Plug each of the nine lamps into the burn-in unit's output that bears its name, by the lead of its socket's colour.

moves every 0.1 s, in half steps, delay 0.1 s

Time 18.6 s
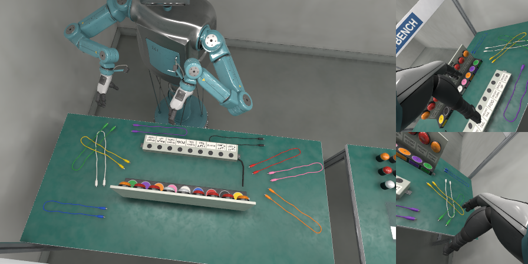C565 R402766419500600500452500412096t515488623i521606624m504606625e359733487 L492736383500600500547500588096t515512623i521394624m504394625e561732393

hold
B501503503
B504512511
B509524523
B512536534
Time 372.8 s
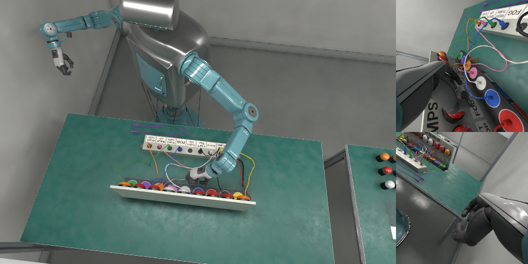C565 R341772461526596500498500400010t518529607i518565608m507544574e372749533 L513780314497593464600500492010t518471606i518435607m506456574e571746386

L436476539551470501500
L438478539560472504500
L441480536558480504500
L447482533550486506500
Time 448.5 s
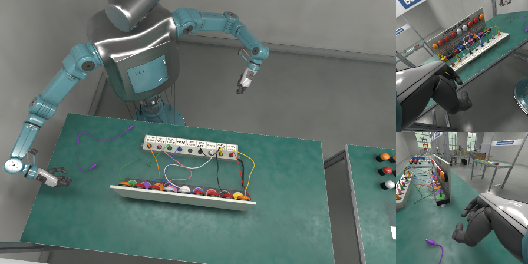C565 R365793325546580539565500424009t518530606i518564607m506544574e338746392 L570772441475597504517500599010t518471606i518435607m506456574e555736524

R506592548500502500500
R507570531
R507546517
R505526507
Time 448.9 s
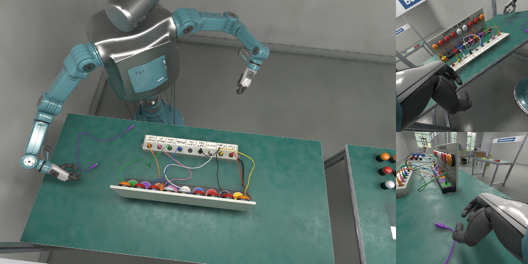C565 R366807332546580538564500423009t518530606i518564607m506544574e340753397 L569772441475597504517500599010t518471606i518435607m506456574e555736524

R503514504
R500506502
R500502500
hold
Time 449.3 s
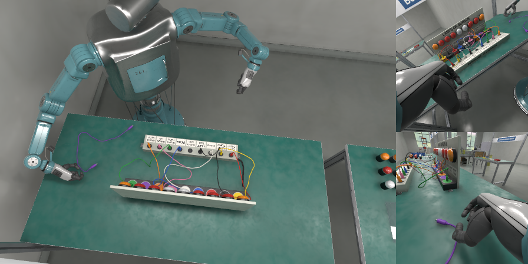C565 R366810333546580538564500423009t518530606i518564607m506544574e340754397 L569772441475597504517500599010t518471606i518435607m506456574e555736524

hold
R500500500
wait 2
R511518506500498500500
R524534512500496500500
R527538516500496500500
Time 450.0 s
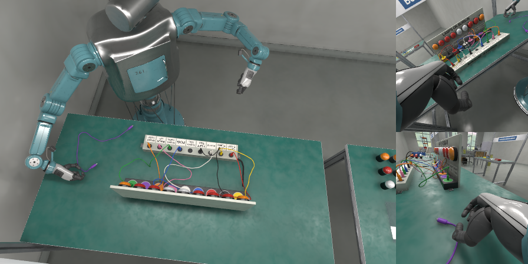C565 R369814334545580539565500424009t518530606i518564607m506544574e342756398 L569772441475597504517500599010t518471606i518435607m506456574e555736524

R523532514
R515526514
R510522510
R507518505
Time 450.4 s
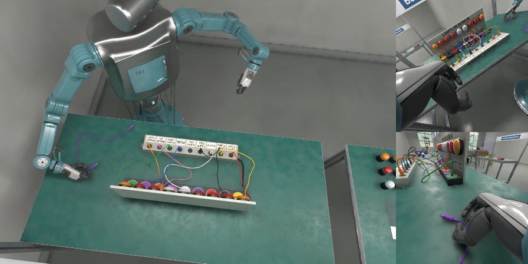C565 R372819337545580540566500425009t518530606i518564607m506544574e344759399 L569772441475597504517500599010t518471606i518435607m506456574e555736524

R504514501
R502508502
R500508502
Rt499500501i499501501
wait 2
R502508502t499505501i500496501
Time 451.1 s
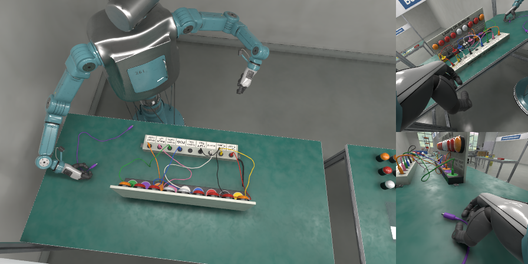C565 R373820337545580539566500425009t518530606i518564607m506544574e344759399 L570772441475597504517500599010t518471606i518435607m506456574e555736524

R504508501
Ri500496501
Rt499503500i501495501
hold
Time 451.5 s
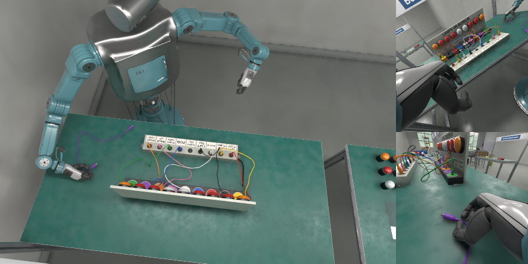C565 R373820336545580539566500425002t519534607i518559608m506544574e345759399 L570772441475597504517500599010t518471606i518435607m506456574e555736524

Ri501495500
Rt499502500i500495500
R503504504t499502500i500495500
R502484502498496502500t499503500i500495500
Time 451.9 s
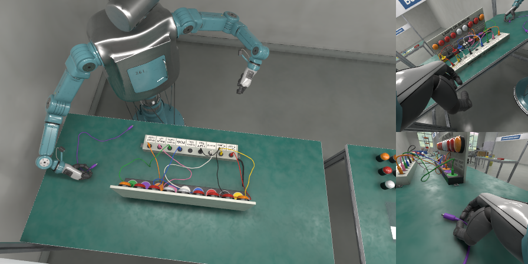C565 R373820336545580539566500425000t519536606i519554608m506544574e344759399 L570772441475597504517500599010t518471606i518435607m506456574e555736524

R506458499495492507500t499503500i500496499
R519426495485482517500t500504500i501495499e460468515
R535408492476472526500t499505499i500499499
R554406495469466532500t499503499
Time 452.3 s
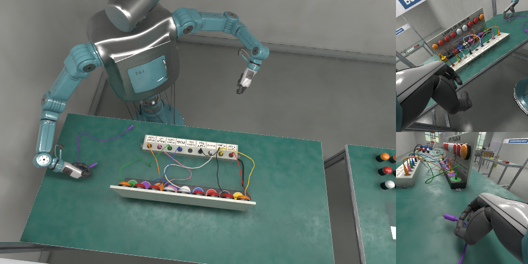C565 R377808335530588535575501433000t518537608i519552609m506544574e338753402 L569772441475597504517500599010t518471606i518435607m506456574e555736524

R565410499465466530500t501510494i502490493m500500499
R569416515460466529500t502515490i504484489m500500497
R568418529456466528500t501513492i503487491
R569424537454468526500i503487491m500500497
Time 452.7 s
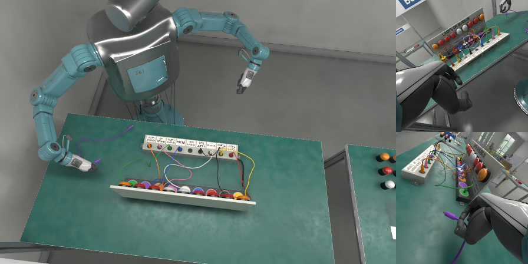C565 R389790337503599512588503453000t518539607i519551608m506544572e331746402 L569772441475597504517500599010t518471606i518435607m506456574e555736524

R573430536453468524500t501512493i503488492m500500497
R584442528451470523500m500500497
R594454516451472521500m500500497
R602468505448474519500m500500497e530498440
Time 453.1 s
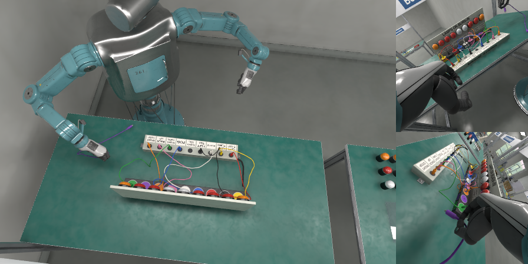C565 R406778341486596476595506471000t518539607i519551608m507544568e330740398 L569772441475597504517500599010t518471606i518435607m506456574e555736524

R605480496448474517500t501513492i503487491m500500497e555530440
R609490483445476513500t501515491i503486490m500500497e579564452
R609498471445480513500t501515490m500500497e594580466
R604512454445482511500t501516490i503485489m500501498
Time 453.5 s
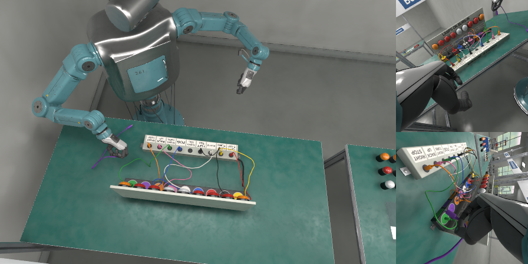C565 R427774337483578439598509484000t518539607i519551608m507544565e346751387 L569772441475597504517500599010t518471606i518435607m506456574e555736524

R593526438447484511500m500501500
R578544422449488511500t502516489i504484488
R566556414451490508500t502517489
R551566420463492506500
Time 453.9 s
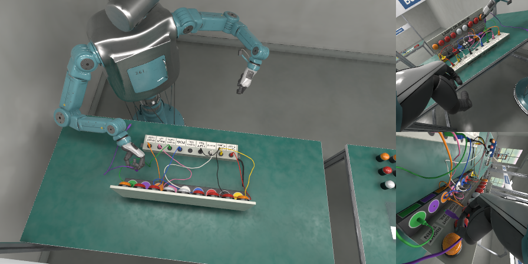C565 R445780321485549414599511489000t518539606i519551608m507545564e362763386 L569772441475597504517500599010t518471606i518435607m506456574e555736524

R538572435476496504500t502518488i504483487
R521564458490498502500
R507552481t502519487i504482486
R499532492t502519487
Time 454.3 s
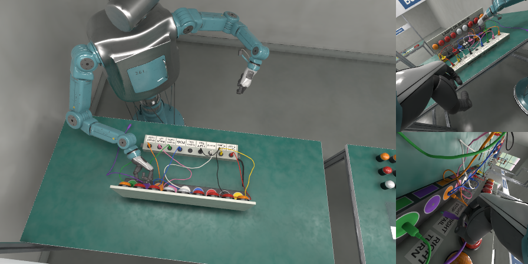C565 R451792311486539409599512490000t519540606i519550607m507545564e370767388 L570772441475597504517500599010t518471606i518435607m506456574e555736524

R497520496t501516489i503485489m500500499
R498510498t501512492i503488492m500500498
Rt501512493
Ri503489493
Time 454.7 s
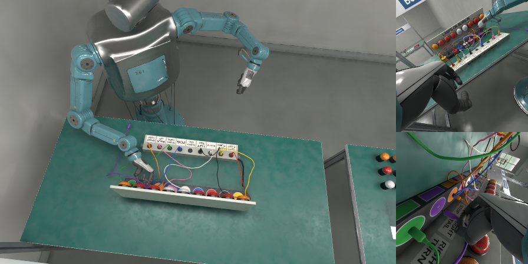C565 R451794311486540409599512490000t519540606i519550607m507545563e370768389 L569772441475597504517500599010t518471606i518435607m506456574e555736524

hold
hold
R500504500501500494500i503489492
R498508500502500489500
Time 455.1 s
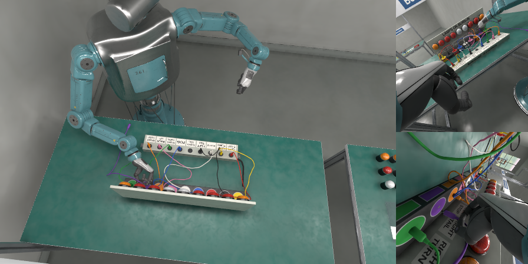C565 R451795311487540409599510490000t519540607i519550608m507545563e370768389 L570772441475597504517500599010t518471606i518435607m506456574e555736524

R498510500504500485500
R498508498504500487500
R498510498503500491500
R500510500
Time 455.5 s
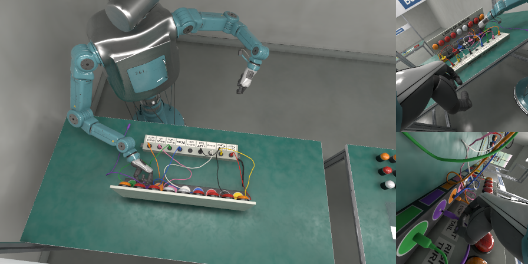C565 R451797311490543410599502490000t519540607i519550608m507545562e369769391 L569772441475597504517500599010t518471606i518435607m506456574e555736524

R500510500
R500510500
R500514500
R500516500t501514491i503487491
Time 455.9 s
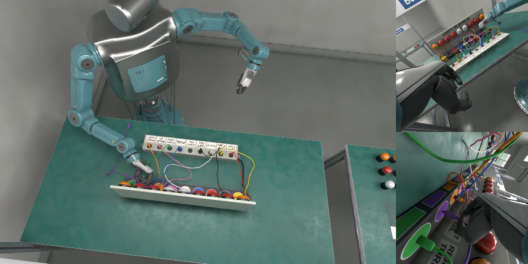C565 R451798311491543410600502490000t519540607i519550608m507545562e370770392 L569772441475597504517500599010t518471606i518435607m506456574e555736524

R500518500t501516490i503485489
R498520500t502518488i504483487
R496524501t502520486i504482485
R496528501t503522484i505480483
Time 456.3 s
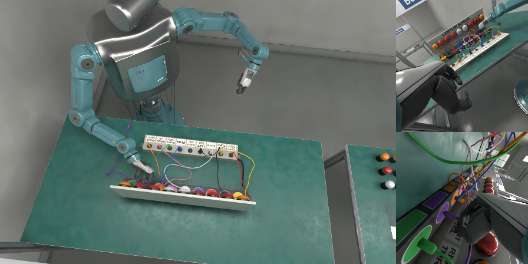C565 R451800311491543410600501490000t519540606i519550607m507545562e371770392 L570772441475597504517500599010t518471606i518435607m506456574e555736524

R498526500t503524481i505478481
R498528502
hold
hold
R498514500500500502500t503524482i505479482
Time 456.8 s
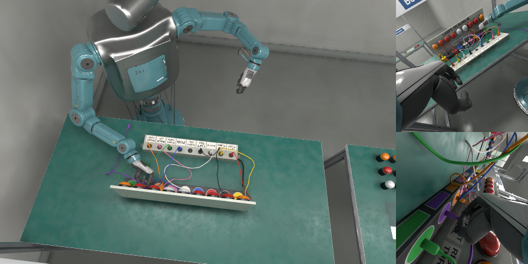C565 R451800310491542410600501491000t518540606i519550607m507545562e371770393 L569772441475597504517500599010t518471606i518435607m506456574e555736524

R500504500500500500500t502517488i504486488m500500502
R500500500t500503496i500501497m500499507
R500500502t499491500i498513500m500500507
R503496516504500499500t499488501i498515501m499499509
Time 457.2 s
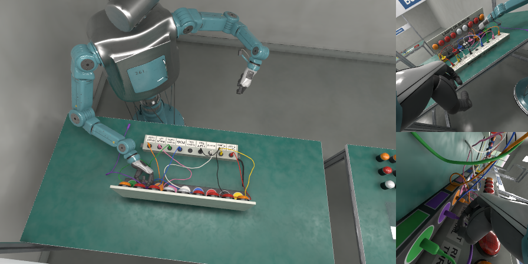C565 R451800310491543410600501491000t518538605i519554606m507544568e370770393 L569772441475597504517500599010t518471606i518435607m506456574e555736524

R505488532512500498500t499488502i498514502
R504482534532502497500t499494501i499505501m500499504
R503480530552502495500t500499500
R502476526564500495500i500498500m500500501
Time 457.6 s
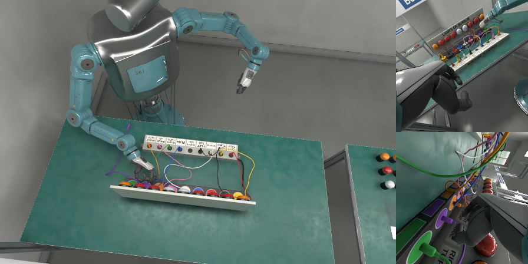C565 R452798317492561421599500490011t517528607i517566608m506543574e368766388 L569772441475597504517500599010t518471606i518435607m506456574e555736524

R502470524568500493500t500501500
R503456516564500493500t500501500
R501448508554500495500
R501446504538498496500
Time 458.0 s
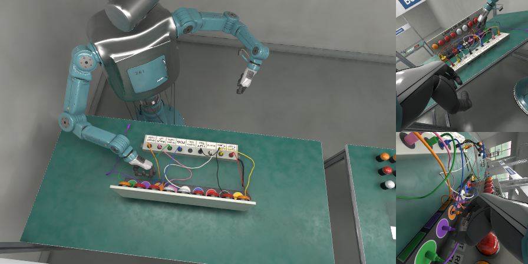C565 R452791322495589454599501490010t517529607i517565608m506543574e368756376 L569772441475597504517500599010t518471606i518435607m506456574e555736524

R500452502522498496500
R500470500
hold
R500500500
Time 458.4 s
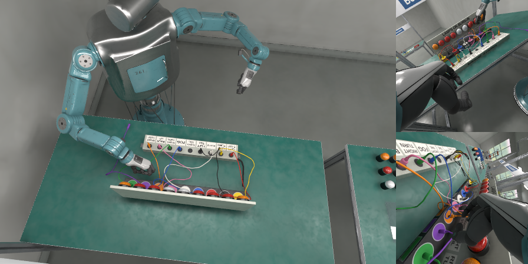C565 R452784323496593463600500491009t517529607i517565608m506543574e368753373 L569772441475597504517500599010t518471606i518435607m506456574e555736524

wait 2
R489502516504502499500
R476502537512502498500
R461502557528504497500
R452504573544506495500
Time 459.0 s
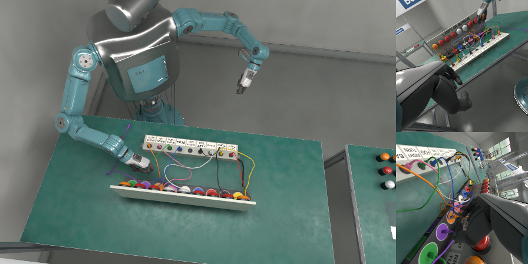C565 R449785328497595468599500490009t518529607i517565608m506543574e363753375 L570772441475597504517500599010t518471606i518435607m506456574e555736524

R445506582554508493500
R441506585556508493500
R440506589558506492500
R439508592558506492500
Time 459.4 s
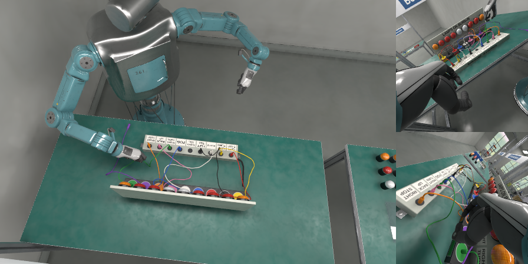C565 R436786349502600510599500484009t518529607i517565608m506543574e350750381 L569772441475597504517500599010t518471606i518435607m506456574e555736524

R437508596553508491500
R434508599549508492500
R434506601543506491500e427460559
R436506598537504492500e434458564
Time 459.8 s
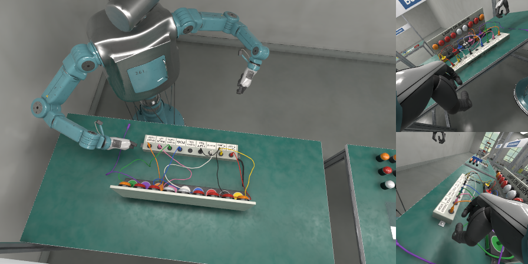C565 R425787368508591540598500479009t518529607i517565608m506543574e335742392 L569772441475597504517500599010t518471606i518435607m506456574e555736524

R442530589530502495500
R448560578524502496500
R468584552516502497500
R488592526508502499500
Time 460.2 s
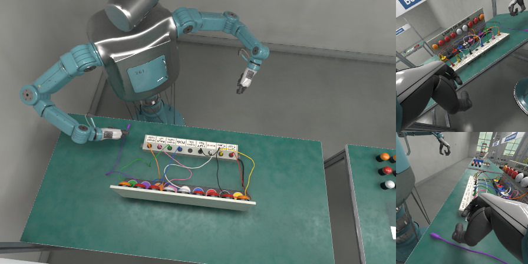C565 R414795386514581556597500477009t517529607i517565608m506543574e328741405 L569772441475597504517500599010t518471606i518435607m506456574e555736524

R500578510504500499500
R501554506
R501530504
R501516504
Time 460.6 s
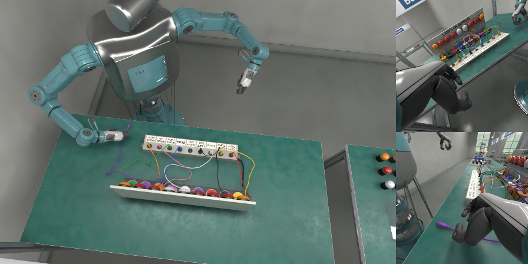C565 R413809389515580559597500476009t517529607i517565608m506543574e331749407 L569772441475597504517500599010t518471606i518435607m506456574e555736524

hold
R500502500
hold
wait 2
R503518508
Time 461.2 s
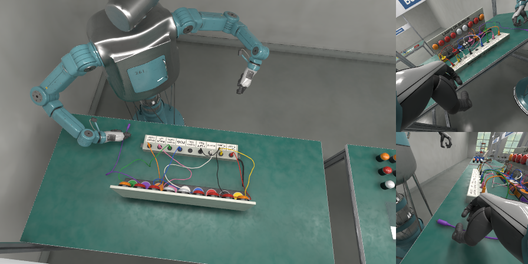C565 R413810389514580559597500476009t517529607i517565608m506543574e332749408 L569772441475597504517500599010t518471606i518435607m506456574e555736524

R507534517500498500500
R508538523
R506532523
R505526519
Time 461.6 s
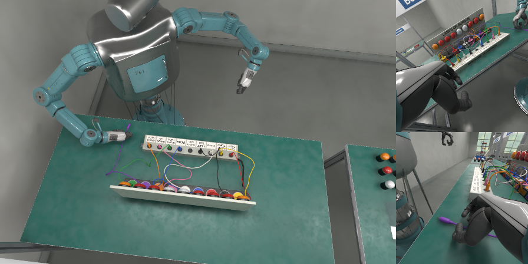C565 R414816393514580559597500477009t517529607i517565608m506543574e334753410 L570772441475597504517500599010t518471606i518435607m506456574e555736524

R505522515
R502518510
R501516504
hold
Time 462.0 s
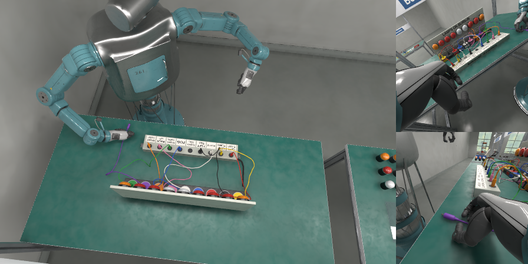C565 R415820395514580559597500477009t518529606i518564608m506543574e335755412 L569772441475597504517500599010t518471606i518435607m506456574e555736524

hold
hold
R498510502t499504500i500496500
hold
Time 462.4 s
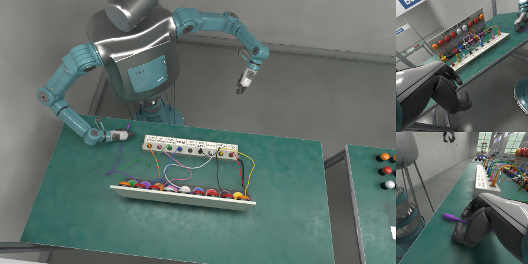C565 R415820395514580559597499477009t519529606i518564607m506543574e335755412 L569772441475597504517500599010t518471606i518435607m506456574e555736524

hold
Rt499503500i500496501
hold
Ri500496501
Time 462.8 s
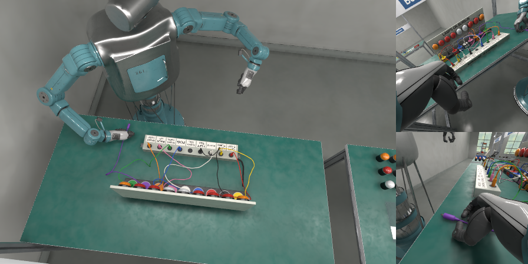C565 R416820395514580558597499477003t519533606i518560607m506543574e335755412 L570772441475597504517500599010t518471606i518435607m506456574e555736524

Rt499503501i501496501
hold
Rt499503501i500496501
Ri500496500
